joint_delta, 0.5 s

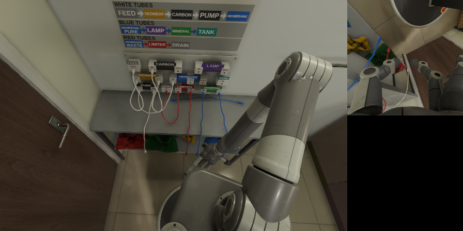R joints 3 65 10 131 110 16 73, 310 145 795, -17 36 -92, -96 16 24, 26, tips 0 -26 176, 30 125 157, 0 23 178, -30 125 157. Torso joints 917. Base. Head 22 60. Camera 1 184 1769, 47 19 -86, 37 -93 0

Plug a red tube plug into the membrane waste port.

R611734470330413716347501t500500500i500500500m500501500r500500500 T499 B500500500
